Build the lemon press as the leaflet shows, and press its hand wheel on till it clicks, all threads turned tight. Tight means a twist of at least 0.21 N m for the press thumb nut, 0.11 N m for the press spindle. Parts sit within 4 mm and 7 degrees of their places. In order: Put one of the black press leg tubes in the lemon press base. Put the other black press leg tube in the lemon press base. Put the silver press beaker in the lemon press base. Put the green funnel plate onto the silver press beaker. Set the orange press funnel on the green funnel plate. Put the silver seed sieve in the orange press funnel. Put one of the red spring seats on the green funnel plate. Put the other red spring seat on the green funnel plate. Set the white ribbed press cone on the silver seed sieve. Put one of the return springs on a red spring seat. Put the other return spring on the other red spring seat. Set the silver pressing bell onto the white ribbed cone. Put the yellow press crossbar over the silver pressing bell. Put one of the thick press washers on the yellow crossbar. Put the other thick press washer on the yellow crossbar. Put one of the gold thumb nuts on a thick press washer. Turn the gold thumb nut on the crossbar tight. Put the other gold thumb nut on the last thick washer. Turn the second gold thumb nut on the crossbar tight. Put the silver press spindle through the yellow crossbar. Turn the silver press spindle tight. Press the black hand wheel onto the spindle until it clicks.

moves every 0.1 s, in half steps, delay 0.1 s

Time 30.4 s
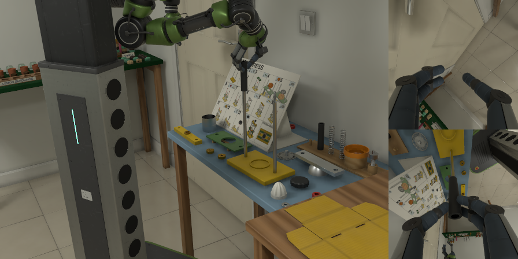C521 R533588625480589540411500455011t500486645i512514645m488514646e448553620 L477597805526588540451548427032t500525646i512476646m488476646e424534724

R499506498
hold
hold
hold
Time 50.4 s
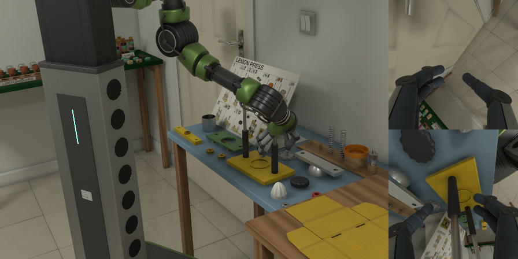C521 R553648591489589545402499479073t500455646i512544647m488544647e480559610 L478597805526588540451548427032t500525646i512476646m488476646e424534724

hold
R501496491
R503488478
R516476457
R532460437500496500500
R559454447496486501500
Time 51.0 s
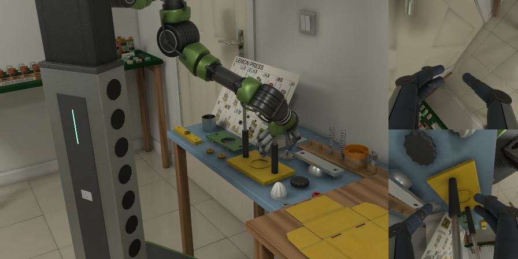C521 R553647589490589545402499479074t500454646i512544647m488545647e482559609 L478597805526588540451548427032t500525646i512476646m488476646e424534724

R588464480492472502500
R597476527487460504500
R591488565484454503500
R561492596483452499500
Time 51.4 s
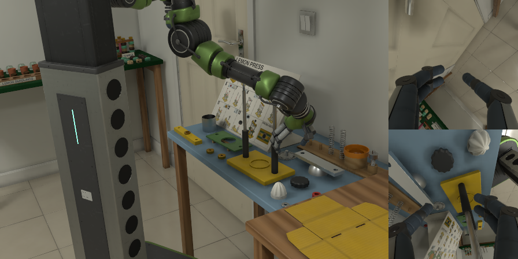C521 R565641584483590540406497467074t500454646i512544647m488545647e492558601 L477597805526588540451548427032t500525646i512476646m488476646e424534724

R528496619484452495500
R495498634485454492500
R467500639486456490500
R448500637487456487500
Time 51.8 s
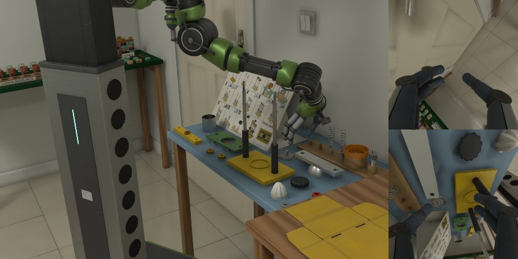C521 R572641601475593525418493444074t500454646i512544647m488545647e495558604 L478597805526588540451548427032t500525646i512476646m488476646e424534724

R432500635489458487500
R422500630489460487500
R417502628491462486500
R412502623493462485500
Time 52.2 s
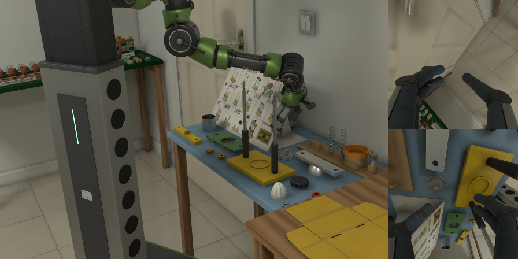C521 R565641620476596514431493428074t500454646i512544647m488545647e482559609 L478597805526588540451548427032t500525646i512476646m488476646e424534724

R409502620493462485500
R408502618495462485500
R408504618495462485500
R406504619497464484500
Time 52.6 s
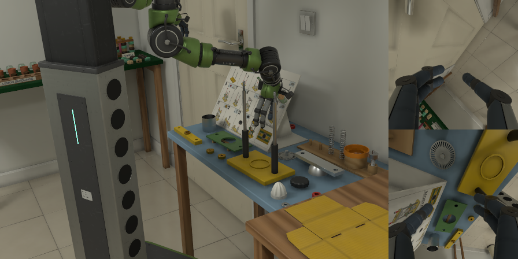C521 R550642642483599502449494414074t500454646i512544647m488545647e470559607 L478597805526588540451548427032t500525646i512476646m488476646e424534724

R406506619499464484500
R406506619499464484500
R406506619501464483500
R406504619501464483500
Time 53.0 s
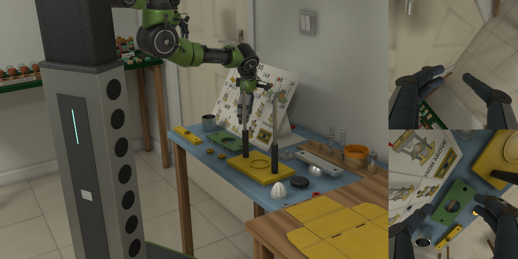C521 R535642661492600497468495406074t500454646i512544647m488545647e466558600 L477597805526588540451548427032t500525646i512476646m488476646e424534724

R406504619503464484500
R409504620503464484500
R409504620503464484500
R409504622506464486500
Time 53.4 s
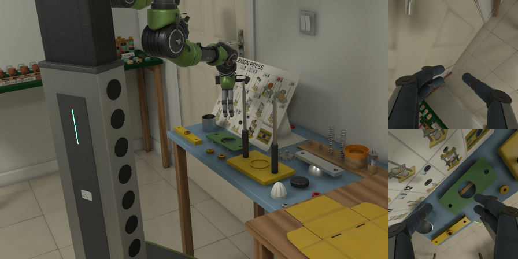C521 R521643680503600496487497401074t500454646i512544647m488545647e472558597 L477597805526588540451548427032t500525646i512476646m488476646e424534724

R409508622506464486500
R421518607506470487500
R440534582506476492500
R462538550
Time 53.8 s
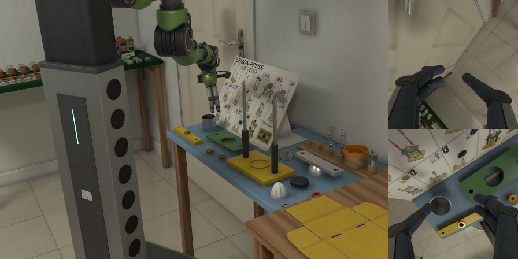C521 R507645699512599500506499400074t500454646i512544647m488545647e479559604 L478597805526588540451548427032t500525646i512476646m488476646e424534724

hold
R492512509502498499500
hold
hold
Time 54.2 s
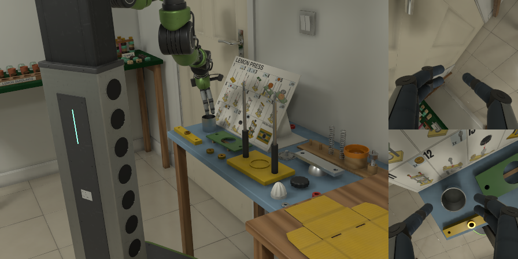C521 R503650706514599502512500401074t500454646i512544647m488545647e480559610 L477597805526588540451548427032t500525646i512476646m488476646e424534724

hold
hold
hold
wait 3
R499516498
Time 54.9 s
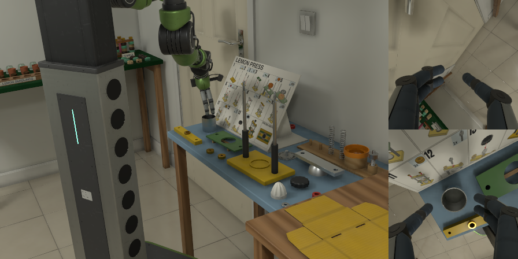C521 R503650706514599502512501401074t500454646i512544647m488545647e480559610 L477597805526588540451548427032t500525646i512476646m488476646e424534724

R499534498
R499550498499498498500
R500554500
R500548500
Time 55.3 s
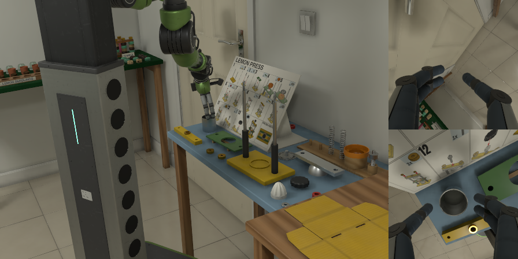C521 R503654706514599502513500401074t500454646i512544647m488545647e481559612 L477597805526588540451548427032t500525646i512476646m488476646e424534724

R499538498
R499522498
hold
R499504496
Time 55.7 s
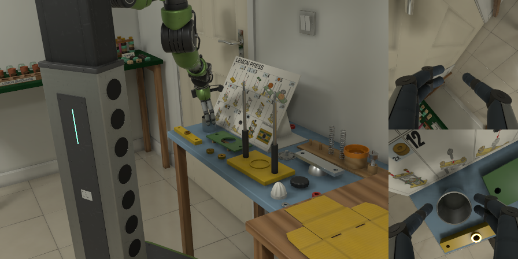C521 R503661706515599502513500401074t500454646i512544647m488545647e482559616 L477597805526588540451548427032t500525646i512476646m488476646e424534724

R499500498
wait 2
Rt500508500i500492500m500492500
Rt500512500i500488500m500488500
Rt500512500i500488500m500488500
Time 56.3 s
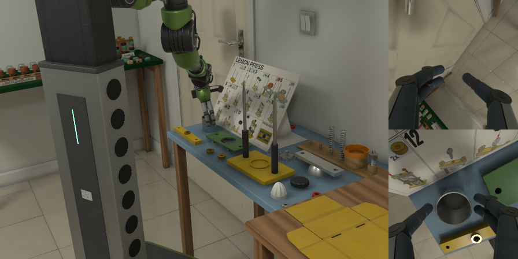C521 R503662706515599502513500401073t500454646i512544647m488545647e482559616 L477597805526588540451548427032t500525646i512476646m488476646e424534724

Rt500511500i500489500m500489500
Rt500504499i500497499m500497499
Rt500509498i500494499m500494499
Rt500515496i500490497m500490497
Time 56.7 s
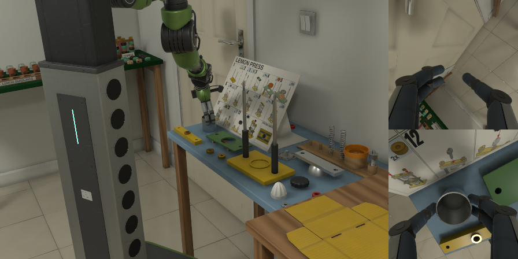C521 R503662706515599502513500401052t500465646i512534647m488534647e482559616 L477597805526588540451548427032t500525646i512476646m488476646e424534724

Ri500489498m500488498
R499494498t500516496i500487497m500486497
R499486498
R499472498t500515497
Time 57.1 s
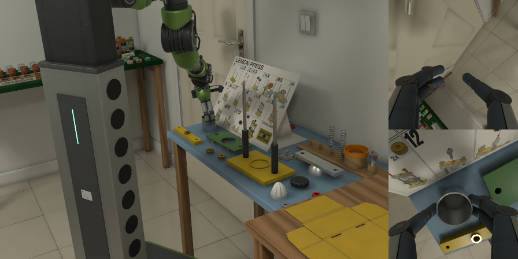C521 R503661706515599502513500401050t500467645i512533647m488534646e482559616 L477597805526588540451548427032t500525646i512476646m488476646e424534724

R499456498
R499444498
R499440498
R499448498
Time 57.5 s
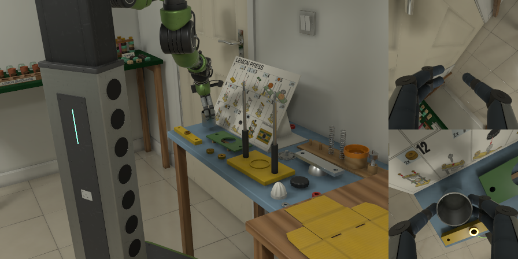C521 R503655706515599502513500401050t500467645i512533646m488534646e481559613 L477597805526588540451548427032t500525646i512476646m488476646e424534724

hold
hold
hold
hold
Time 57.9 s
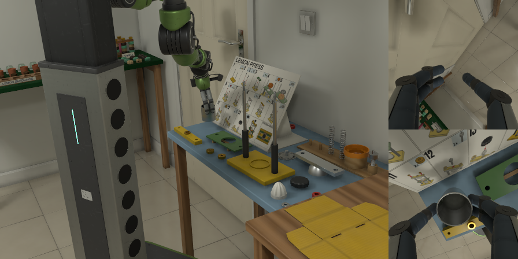C521 R503650706515599502513500401050t500467645i512533646m488534646e480559610 L477597805526588540451548427032t500525646i512476646m488476646e424534724

hold
R504496492
R509494482
R522492465500502500500
R535490447499502503500
R553486424499504504500
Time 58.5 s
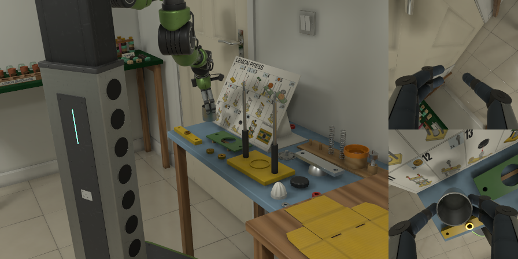C521 R504649704515599502513500401050t500467645i512533646m488534646e480559608 L477597805526588540451548427032t500525646i512476646m488476646e424534724

R567484403
R577480389499504504500
R582478383499504504500
R581478381498506507500
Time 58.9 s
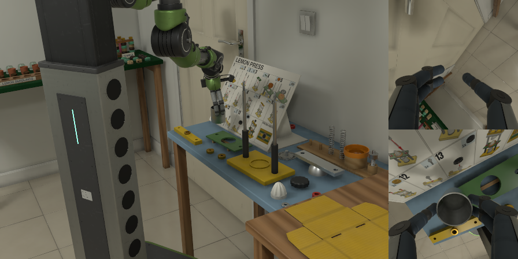C521 R514647691512599501511500401050t500467645i512533646m488534646e476558599 L477597805526588540451548427032t500525646i512476646m488476646e424534724

R581478381498506507500
R581478381496508508500
R581478379496508508500
R580478377494510508500
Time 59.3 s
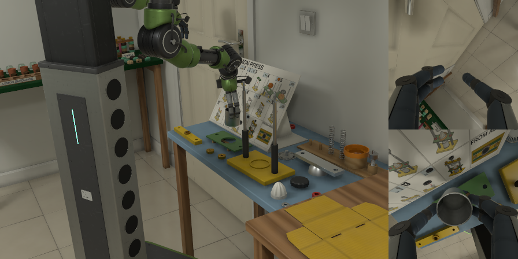C521 R527644672508600501508500400050t500467645i512533646m488534646e467557596 L477597805526588540451548427032t500525646i512476646m488476646e424534724

R579480375494510508500
R576482372495510510500
R573484369495512510500
R566486367494512508500
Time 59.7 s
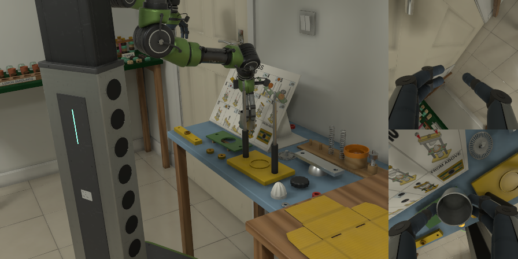C521 R538641655504600499504499400050t500467645i512533646m488534646e463557602 L477597805526588540451548427032t500525646i512476646m488476646e424534724

R557490364494514506500
R535498361496514499500
R511510358498512492500
R474530368500506481500
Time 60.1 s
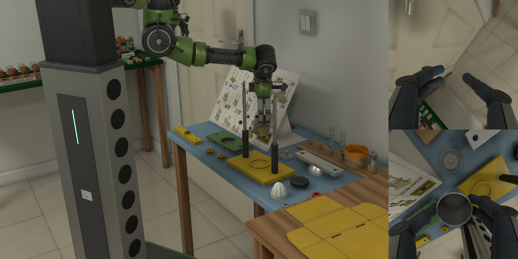C521 R549639631499600497496497400050t500467645i512533646m488534646e466558608 L478597805526588540451548427032t500525646i512476646m488476646e424534724

R450546386502498474500
R446556419501496477500
R459556450500496481500
R475542474
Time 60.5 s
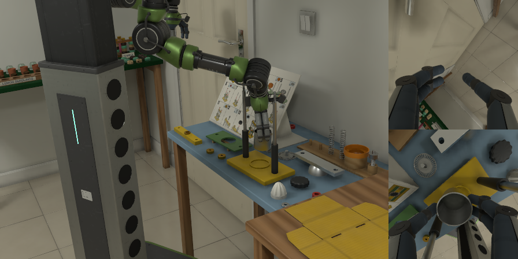C521 R545644612511599499494500400050t500467645i512533646m488534646e460557615 L478597805526588540451548427032t500525646i512476646m488476646e424534724

R488524489
hold
hold
hold
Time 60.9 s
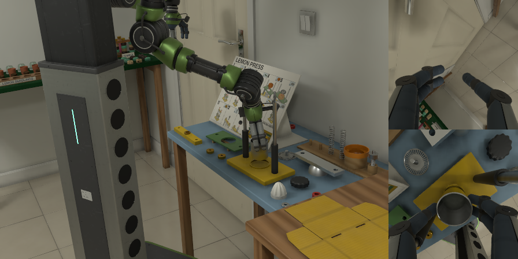C521 R542650609515599499495500400050t500467645i512533646m488534646e459556617 L477597805526588540451548427032t500525646i512476646m488476646e424534724

hold
hold
R499504498499500503500
R502512499
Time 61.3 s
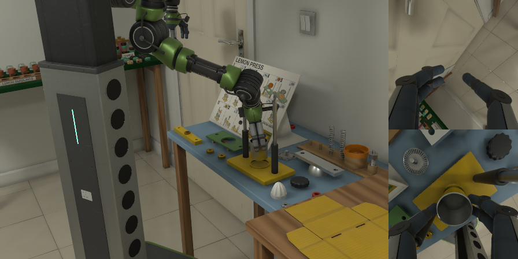C521 R542650609515599499495500400050t500467645i512533646m488534646e459556617 L477597805526588540451548427032t500525646i512476646m488476646e424534724

R504524499
R501534497
R501528497
hold
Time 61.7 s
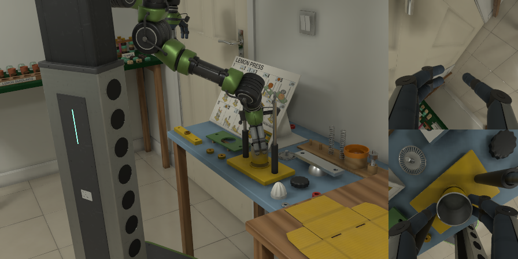C521 R542654609514599498495499400050t500467645i512533646m488534646e461557616 L478597805526588540451548427032t500525646i512476646m488476646e424534724

hold
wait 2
R499500498
R499504498
R499506498
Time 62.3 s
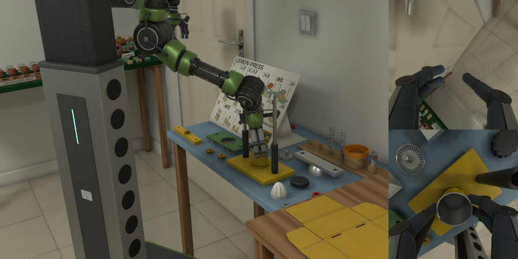C521 R542655609514599498495499400050t500467645i512533646m488534646e462557616 L477597805526588540451548427032t500525646i512476646m488476646e424534724

R497508499
R497506499
hold
hold
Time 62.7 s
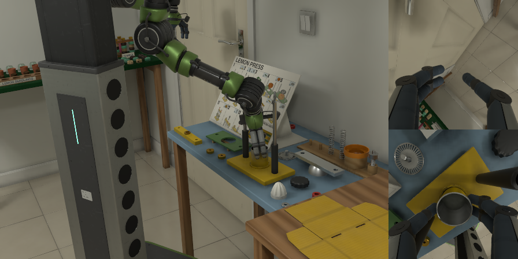C521 R542657609514599498495499400050t500467645i512533646m488534646e463557615 L478597805526588540451548427032t500525646i512476646m488476646e424534724

R500500500
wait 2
Rt500511498i500490498m500490498 L476506485501512502500
R499498498t500504500i500497500m500496500 L450516468502526506500
R499484498t500499500i500501500m500501500 L418528449502540508500
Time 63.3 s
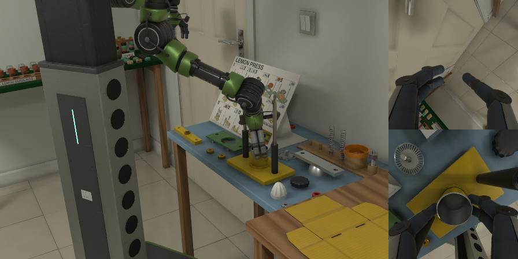C521 R542657609514599498495499400050t500467645i512533646m488534646e463557615 L477597805526588540451548427032t500525646i512476646m488476646e423535723

R500464500501498502500t500498500i500502500m500502500 L399532436503550510500
R513438515497488505500t500497500i500503500m500503500 L389532429502556512500
R530420534492474509500t500496500i500504500m500504500 L383530424502558512500
R548420558485456513500t500488500i500512500m500512500 L384524422502558514500
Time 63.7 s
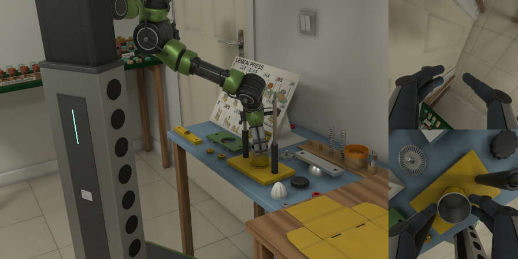C521 R543654610514599498496499400054t500464645i512535647m488536647e462557615 L465601798531589535435546440032t500525646i512476646m488476646e413545713

R560432575480440517500t500481500i500518500m500518500 L383518418502558514500
R558452580480428515500t500484500m500515500 L387508417501558515500
R546466576481422512500 L388500414499556515500
R528480567485418507500 L390492414497554518500
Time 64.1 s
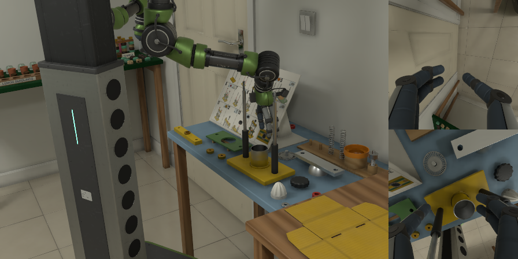C521 R551641620507599491526490404087t500448645i512551647m488552647e469559610 L445605784535591524414541469032t500525646i512476646m488476646e402554699

R513490559489418504500 L391484411495552518500
R500496551492418501500 L393478409494552521500
R490502547494418500500 L395472408495550523500
R484506541496416501500 L398466407495548525500
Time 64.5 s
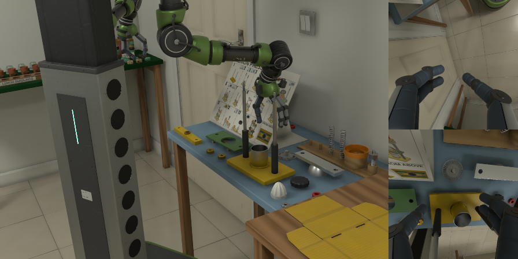C521 R555639630509599487565484426093t500445645i512554647m488554647e479559609 L427604769531594512405532495032t500525646i512476646m488476646e394558684

R481508538498416501500 L402462406495546525500
R479510534500416500500 L404460405496546527500
R477512533500416500500 L406458404497546528500
R476512531500416500500 L406456404499546530500
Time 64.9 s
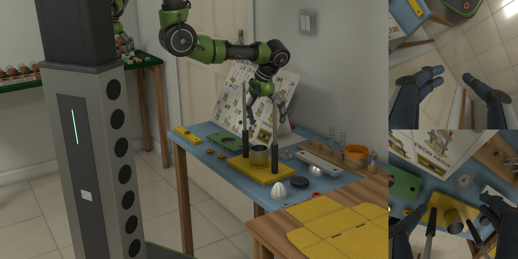C521 R553640636514598490589483459093t500445645i512554647m488554647e481559610 L413599756522597504404521517032t500525646i512476646m488476646e388559670

R474512530500416500500 L411456407500544527500
R475512527500418500500 L424462422502536525500
R475512527501418502500 L442472439502528518500
R475512527501416502500 L465482463500518513500
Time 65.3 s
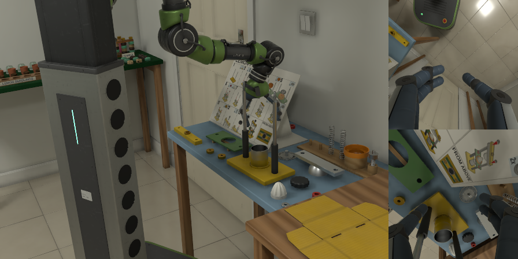C521 R549642642518598498598483509093t500445645i512554647m488554647e481559610 L397591740506600500410505543032t500525646i512476646m488476646e383557654

R477512526501416502500 L481492481
R476512524499416503500
R476510523499416503500
R476510523499416503500
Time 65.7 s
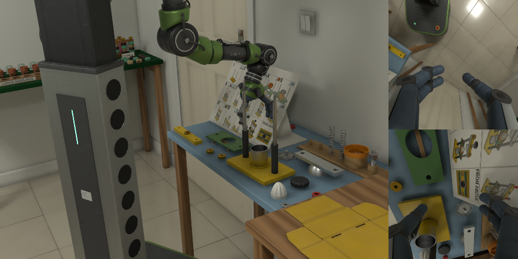C521 R545644647516599506584483552093t500445645i512554647m488554647e481559610 L392589735500600500413500550032t500525646i512476646m488476646e381556648

R476510523499416503500
R477510520499416503500
R477508520499416503500 L499498498
R477508520497418503500
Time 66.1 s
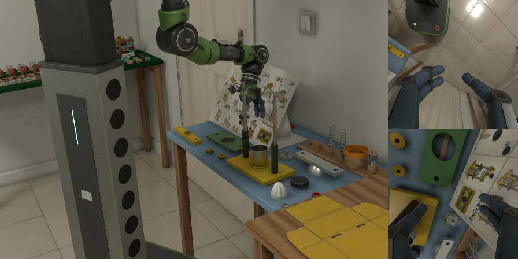C521 R541646651510599512551485585093t500445645i512554647m488554647e480559610 L392589735500600500413500550032t500525646i512476646m488476646e381556648

R478508522497418503500
R478508522496416501500
R477508520496416501500
R477506520496416499500
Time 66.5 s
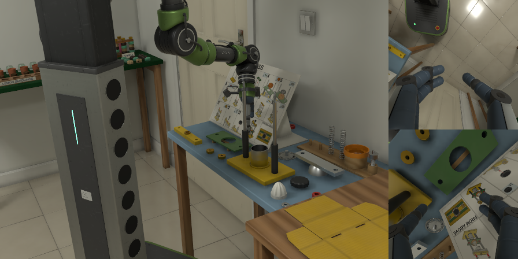C521 R538648654503599513508487599093t500445645i512554647m488554647e480559609 L392589735500600500413500550032t500525646i512476646m488476646e381556648

R477506520496416499500
R476506518496416499500
R476506518496418499500
R477506520496418499500
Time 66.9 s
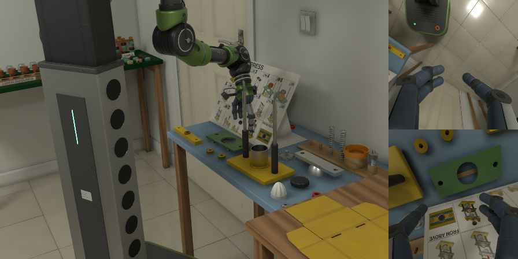C521 R534649658497599510462490592093t500445645i512554647m488554647e478559607 L392589735500600500413500550032t500525646i512476646m488476646e381556648

R477506520497418497500
R476506518497416497500
R475506519497416497500
R475504519497416497500
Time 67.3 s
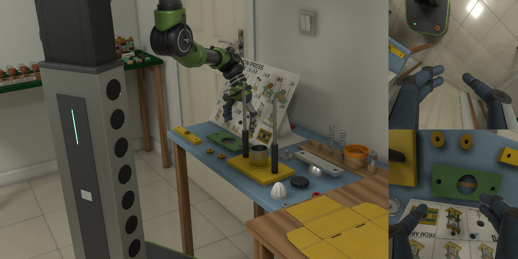C521 R530650661494600505425492566093t500445645i512554647m488554647e476559604 L392589735500600500413500550032t500525646i512476646m488476646e381556648

R473504519496416495500
R473504519498418494500
R471504520500418494500
R471504520501418496500
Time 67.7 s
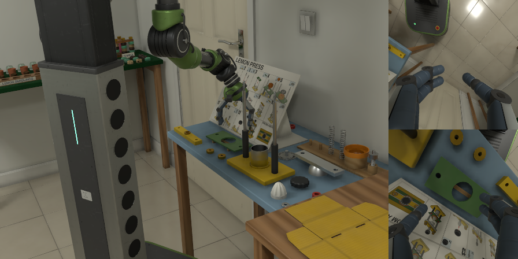C521 R526651664495600500403495525093t500445645i512554647m488554647e475558599 L392589735500600500413500550032t500525646i512476646m488476646e381556648

R469504521501416496500
R466508519500416494500
R466512519500420494500
R471528516501434496500
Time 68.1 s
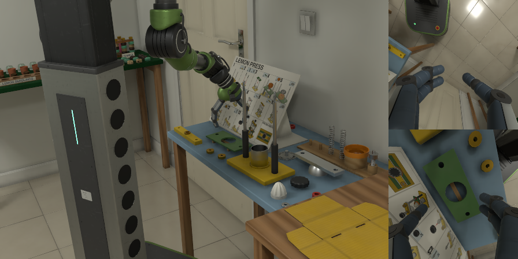C521 R522652667498600498401497485093t500445645i512554647m488554647e474558594 L392589735500600500413500550032t500525646i512476646m488476646e381556648

R478540511501450497500
R487536506
R495520504502486499500
hold
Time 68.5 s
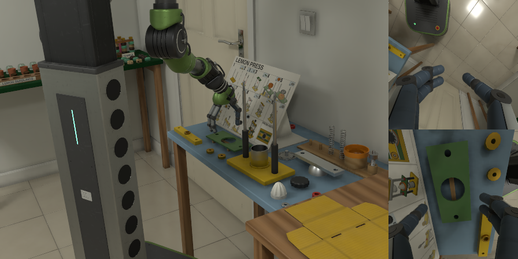C521 R518657670501600498414500449093t500445645i512554647m488554647e474558593 L392589735500600500413500550032t500525646i512476646m488476646e381556648

R499502498
hold
hold
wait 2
L501500497
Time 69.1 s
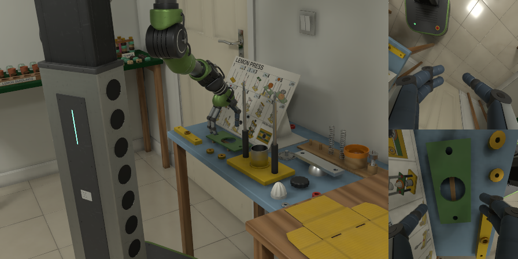C521 R517658670501600498415500447093t500445645i512554647m488554647e474558593 L392589735500600500413500550032t500525646i512476646m488476646e381556648

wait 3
R499516498
R499534498
R500550500 L500500500
R500554500
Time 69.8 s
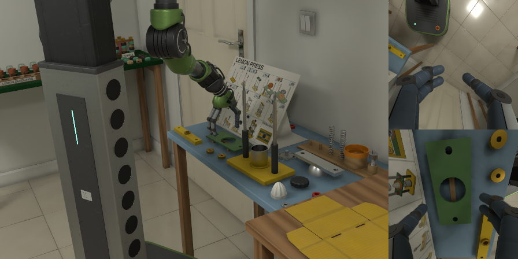C521 R517660670501600498415500447093t500445645i512554647m488554647e474558594 L392589735500600500413500550032t500525646i512476646m488476646e381556648

R500548500
R499540498
hold
R499512498
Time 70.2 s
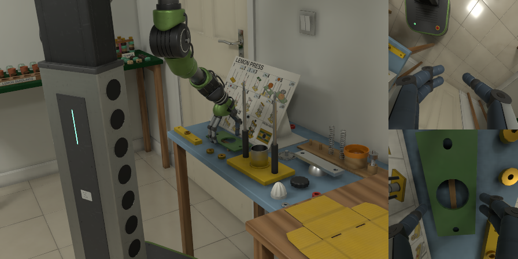C521 R518668670501600498415500448093t500445645i512554647m488554647e476559599 L392589735500600500413500550032t500525646i512476646m488476646e381556648

hold
hold
hold
Rt500509500i500492500m500492500
Rt500512500i500489500m500489500
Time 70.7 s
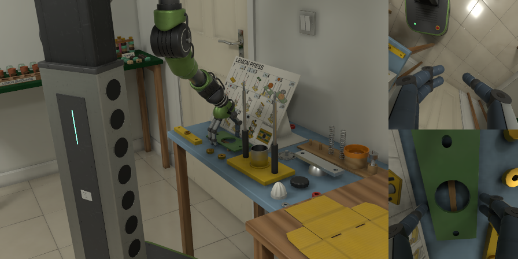C521 R518670670501600498415500448093t500445645i512554647m488554647e477559600 L392589735500600500413500550032t500525646i512476646m488476646e381556648

Rt500506500i500496500m500496500
Rt500507500i500495500m500496500
Rt500518499i500486500m500487500
Rt500529496i500478498m500478498
R499494498i500477498
R499488498t500530495i500475497m500476497
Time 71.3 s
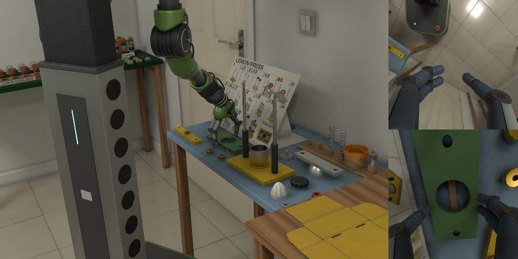C521 R518670670501600498415500447079t500453645i512548647m488548647e477559600 L392589735500600500413500550032t500525646i512476646m488476646e381556648

R500472500i500474497
R500456500
R497444499
R497438499
